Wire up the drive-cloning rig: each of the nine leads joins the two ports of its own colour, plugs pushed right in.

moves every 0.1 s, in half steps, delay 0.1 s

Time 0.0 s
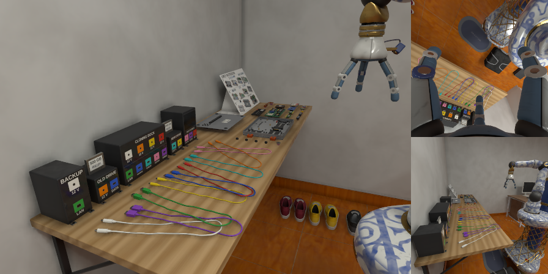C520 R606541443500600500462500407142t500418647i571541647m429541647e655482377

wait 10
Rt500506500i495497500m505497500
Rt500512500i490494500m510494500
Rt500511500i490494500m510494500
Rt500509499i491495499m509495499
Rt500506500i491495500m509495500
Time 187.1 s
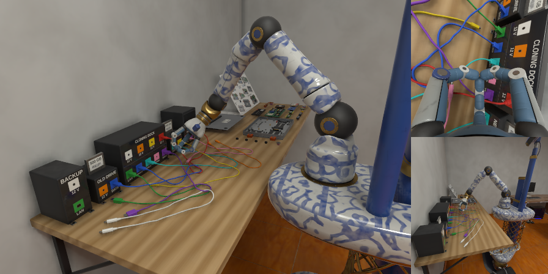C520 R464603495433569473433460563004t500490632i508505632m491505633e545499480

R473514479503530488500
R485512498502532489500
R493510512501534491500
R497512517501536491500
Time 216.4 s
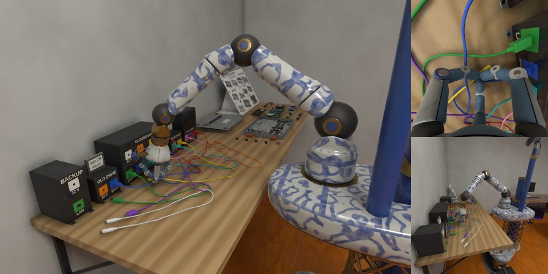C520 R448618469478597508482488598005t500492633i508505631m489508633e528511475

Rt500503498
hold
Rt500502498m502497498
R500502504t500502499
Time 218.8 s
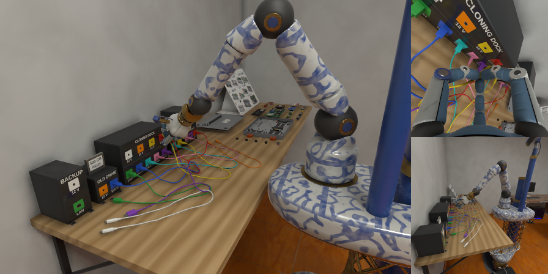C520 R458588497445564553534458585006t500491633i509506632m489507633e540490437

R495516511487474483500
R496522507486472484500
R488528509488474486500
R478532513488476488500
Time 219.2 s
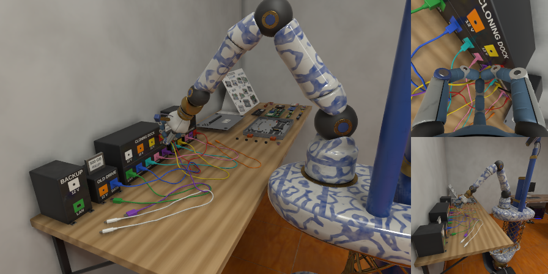C520 R456591498445575537512463592006t500491633i509506632m489507633e542489446

R477530511493484493500
R483522513
R489514507
hold
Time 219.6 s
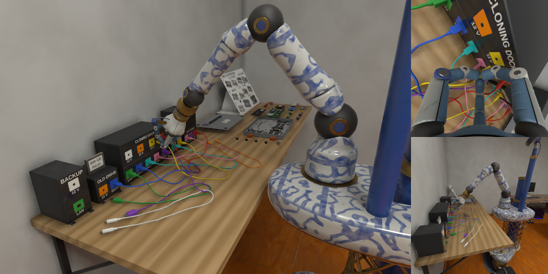C520 R452596500445579529501467594006t500491633i509506632m489507633e539493455

hold
hold
R500504504
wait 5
R501506505
hold
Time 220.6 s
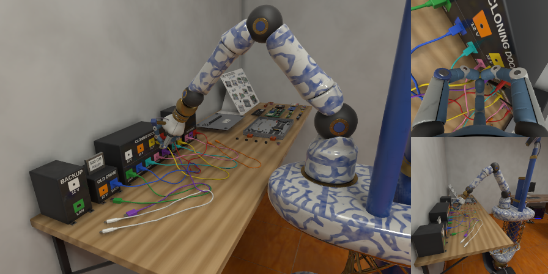C520 R451596500445579529502467594006t500491633i509506632m489507633e538493455

hold
hold
R498506503503494495500
R494508506506490490500
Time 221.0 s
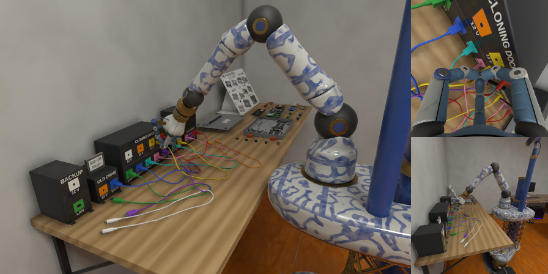C520 R451596500445579529502467594006t500491633i509506632m489507633e538493455

R493510507506490490500
R494508506505492491500
hold
hold
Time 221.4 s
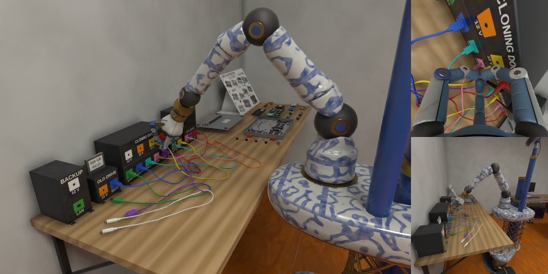C520 R450597501449581528492463593006t500491633i509506632m489507633e535495452

hold
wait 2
R495502504
R492500505
R491504506
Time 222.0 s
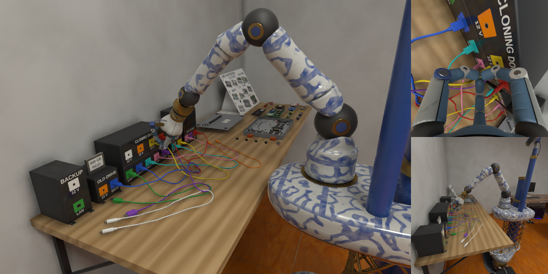C520 R450597501449581528492463592006t500491633i509506632m489507633e535495451

R493506507
R493506507
R495506509
R495508509
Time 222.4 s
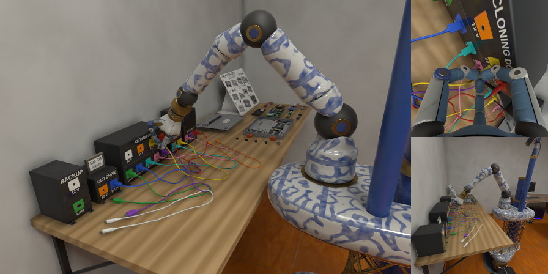C520 R448597501449581528492463592006t500491633i509506632m489507633e533496451

R496506507
R496502507
R497500505
R497498505
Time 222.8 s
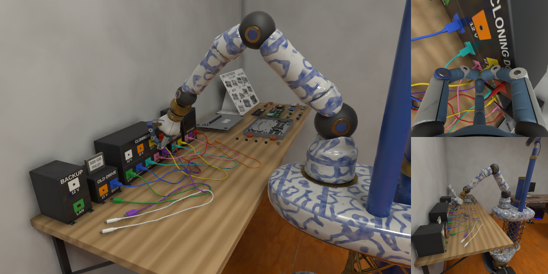C520 R448597502449581528492463592006t500491633i509506632m488507633e533497452

R496498507
hold
hold
hold
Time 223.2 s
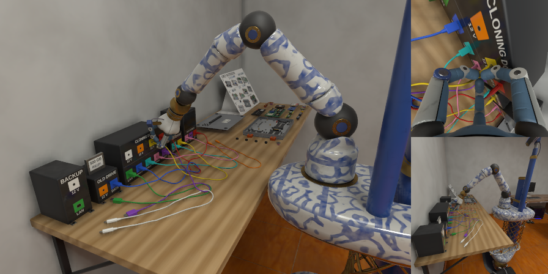C520 R448596502449581528492463592007t500491633i509506632m488507633e533497451

Rm503499498
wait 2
R494502506500504512500t500505497i497498498m507497496
R490504508500508523500t500508495i493495495m511494493
R493504512499510528500t500512492i489493491m516491489
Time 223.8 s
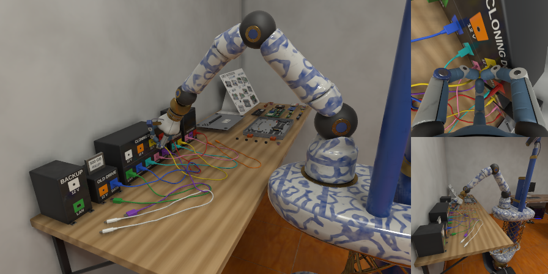C520 R447596502447579529494462593007t500490634i509506632m487508633e534496453

R490502513500510526500t500512491m516491488
R486500515501508522500
R480500514500504519500
R479500515500502512500
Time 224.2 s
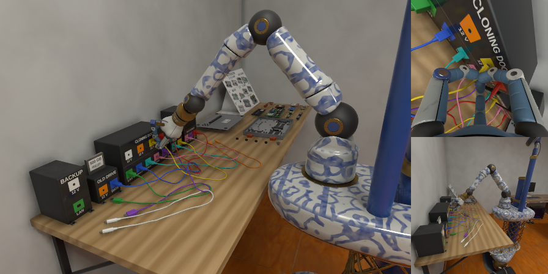C520 R447596503436569533508463592003t500490633i503503629m489508632e541496469

R484508514t500511493m509492494
hold
Rm508492493
hold
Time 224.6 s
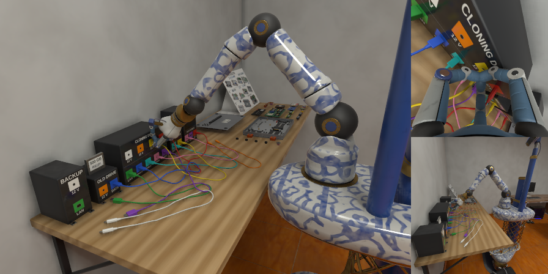C520 R444595504433566534510463592000t500494630i506503629m495506630e542497473

hold
hold
R499498506t500506496i493496495m507493494
R504490505t500499499i499500499m500497498
R511492502499500497500t500491501i507504502m493501501
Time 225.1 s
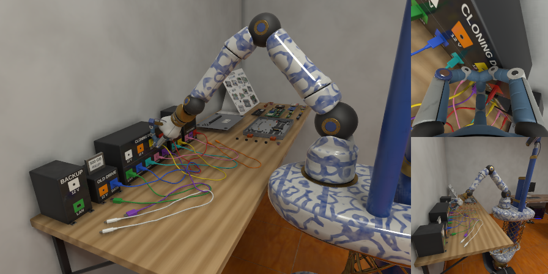C520 R444595504433566534510463592000t500494631i506503629m495506630e542497473

R515500498498500496500t500489502i509506503m490503503
R515504495498500496500
R514504497498500496500
R508504498
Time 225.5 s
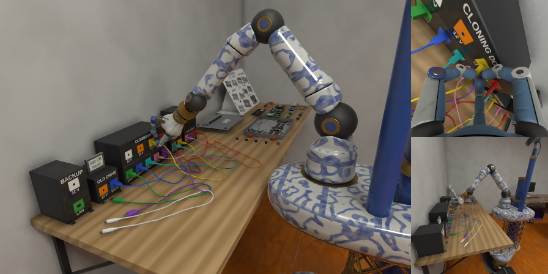C520 R447593503434567533510464593015t500484632i513508632m487508632e544494471

hold
hold
R500504504
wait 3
R498512503498500496500
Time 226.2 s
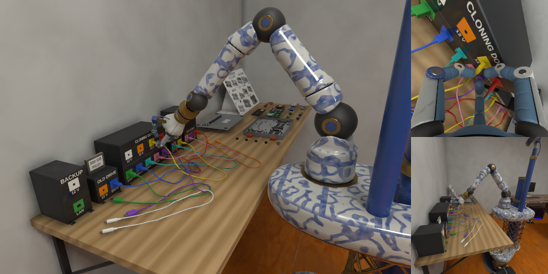C520 R448593503435568533509464593019t500482633i515509632m485509633e545494470

R495518504
R494518506498500496500
R496514507498500496500
R498510503
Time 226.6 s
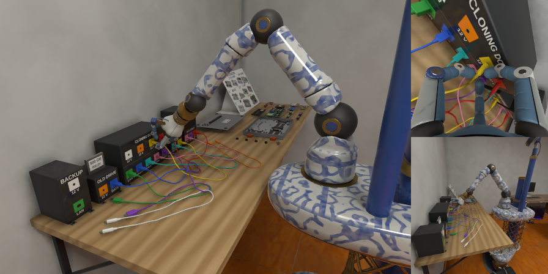C520 R447595503436570532509465593019t500482633i515509632m485509633e542495469

hold
Rt500503500i498499500m503498500
R500504504t500506500i496498500m504497500
Rm505497500
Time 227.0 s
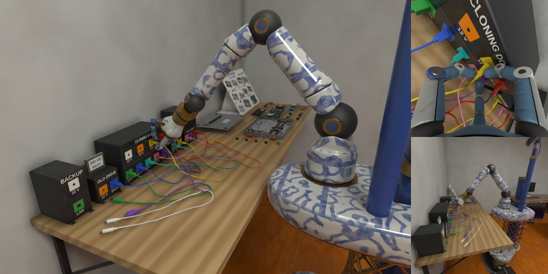C520 R447596503437571532508466594017t500484633i514508632m486508633e542495469

Rt500505500i496497500m505497500
Rt500500499i499499499m502499499
Rt500502498i497498498m503498497
hold
Rt500502499m502499499
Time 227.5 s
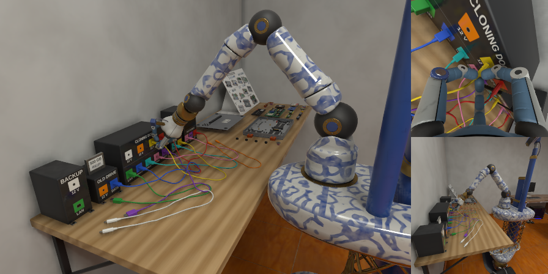C520 R447596503437571532508466594006t500488632i510506631m491505632e542495469

hold
hold
R497504505501500503500t500503498i498499498m504497497
R494506506504500505500t500504498i496498498m505497497
R493506507503500507500t500505497i496498497m506496495
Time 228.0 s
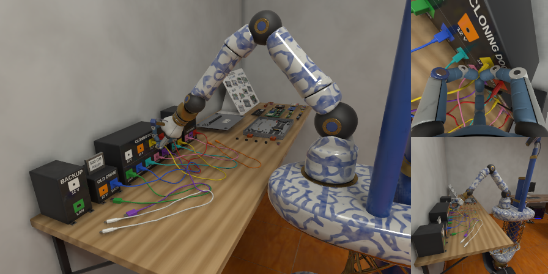C520 R447596503436570532509465593004t500489632i508505630m491506632e542495470

R490504508503500507500t500506497i496497497m507495494
R488504512503500507500t500507496i495497497m509494493
R485506512t500508496i495497497m510494493
R485506512t500508495i494497496m511493491
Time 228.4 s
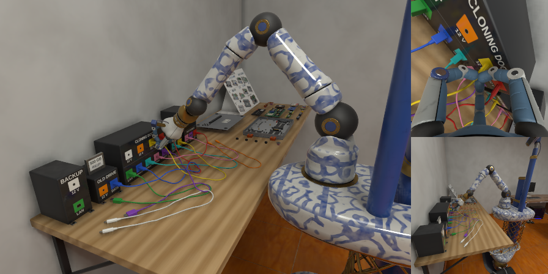C520 R446596503433566534510463592002t500489631i505502628m491506631e543496473

R483506513t500509495m512493491
R482506515
Rm511493492
Rt500506497i499499499m508495495
Rt500503499i502501502m505497498
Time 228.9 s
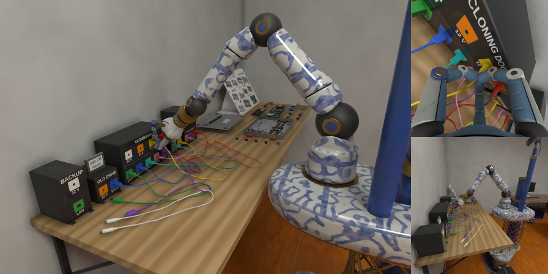C520 R446596503433566534510463593002t500489631i504502628m491506631e543497474

Rt500503500i503502503m504498499
hold
hold
R492508509t500502500i501501502m502499500
R500508504t500500499i500499500m501500500
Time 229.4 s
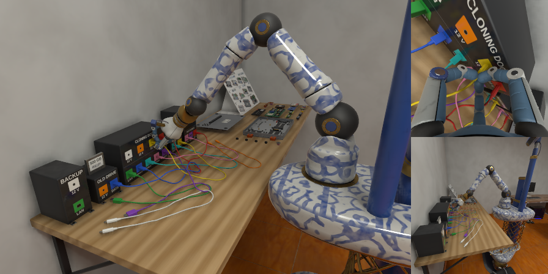C520 R446596503433566534510463592003t500488631i505502628m490505631e542497474

R501506505t500499499i501500500m499500500
R501504505t500498500i501501500m498501500
R503500502499500497500t500497500i502502500m497502500
R507494500499500495500t500497500i503502500m497502500
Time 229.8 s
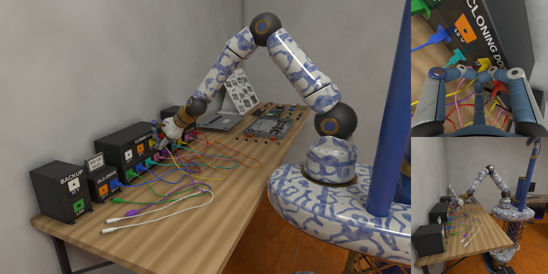C520 R446596504433566534510463592005t500486631i505503628m489506631e543496474

R512486496495500490500i503502500
R519478493491500488500t500499501i506504503m498501501
R521476489493500489500t500499501i506504504m498501501
R524480491496500491500i506504504
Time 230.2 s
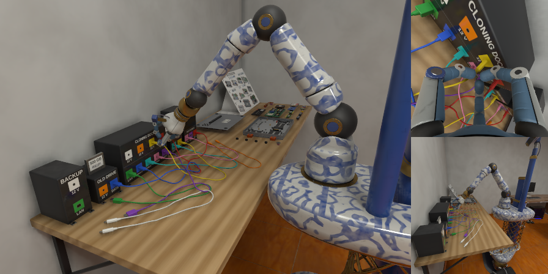C520 R450592502438572531508466594012t500484631i510506629m487507631e544492466

R530484485t500499501m499501501
R534484479499500497500t500500501
R522482464499494495500i501500501
R502482443499488490500
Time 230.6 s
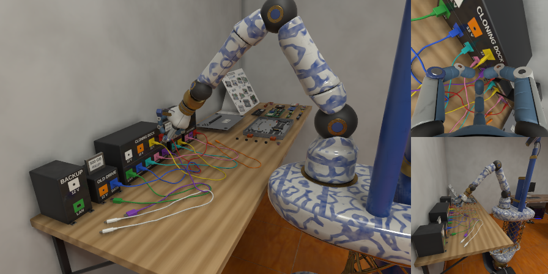C520 R456586497440574530506467594017t500483633i514508632m485508632e548487456

R485486425499482486500
R473492413500478484500
R467510407500476484500
R467524405499472483500e479518435
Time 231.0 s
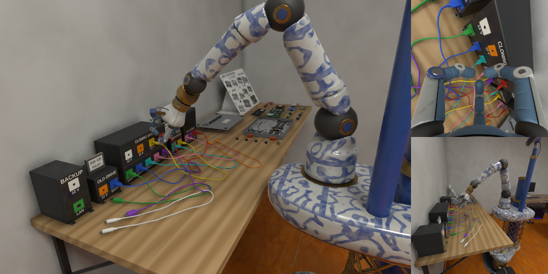C520 R453583478444580521489467594018t500483633i515508632m485508632e547486439

R466528406498470485500e478520447
R466528406498470487500
R468528406497470489500
R467528405497470489500
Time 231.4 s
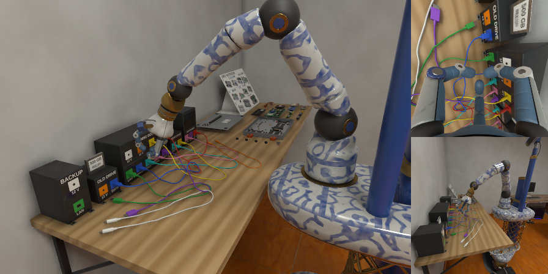C520 R446588456450586509465471589018t500483633i515508632m485508632e541491429

R466536409496470491500
R470546411495468492500
R474558421494470494500
R474568431496474495500
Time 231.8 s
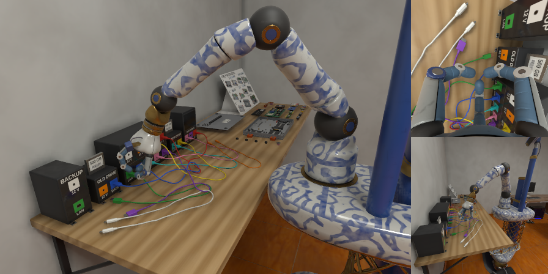C520 R439597435456590496443476578018t500483633i515508632m485508632e535496426

R479568443498478496500
R483560455497482498500
R489542472496486500500
R492526486497492501500
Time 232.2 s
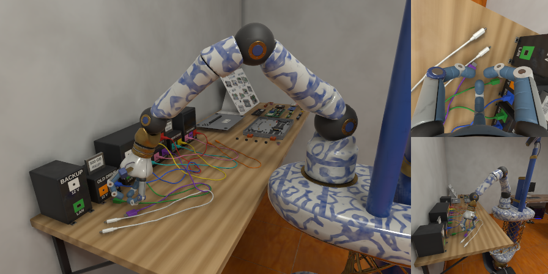C520 R435610422460591488431479569018t500483633i515508632m485508632e526505425

R498514496
hold
hold
hold
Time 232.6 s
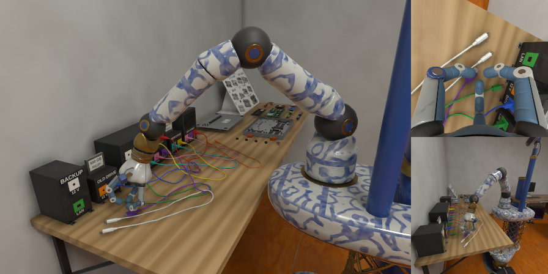C520 R435612421460591487429479568018t500483633i515508632m485508632e524507426

hold
hold
hold
R499502502
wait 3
R491512499
R482524496499500497500
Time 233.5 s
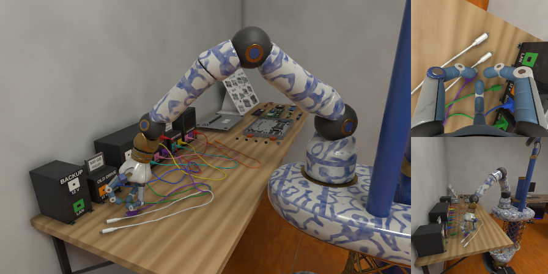C520 R434612421460591487429479568018t500483633i515508632m485508632e524507426

R475532492499502497500
R475534492
R480528495500502500500
R485520498
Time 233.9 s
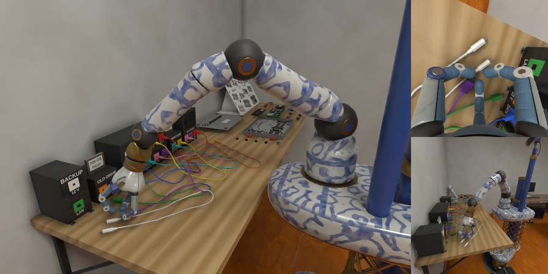C520 R429618418461591487430480568018t500483633i515508632m485508632e520513424

R493512500
R498504503500500500500
R501502503
hold
hold
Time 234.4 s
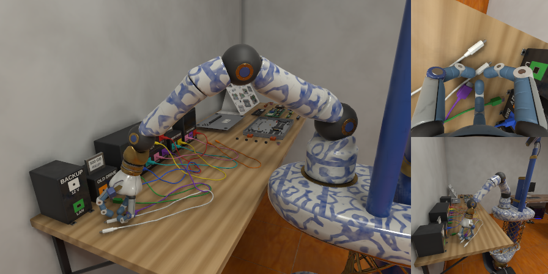C520 R428620418461591487430480569018t500483633i515508632m485508632e518516423

hold
R496510502e501510475
R495516501500502500500e498516473
R496516502
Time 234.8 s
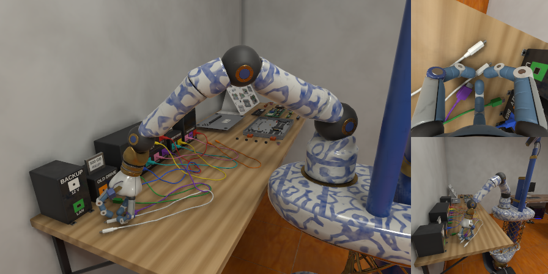C520 R428621418461591487430480569018t500483633i515508632m485508632e518517422

R498512503
R499510502
hold
hold
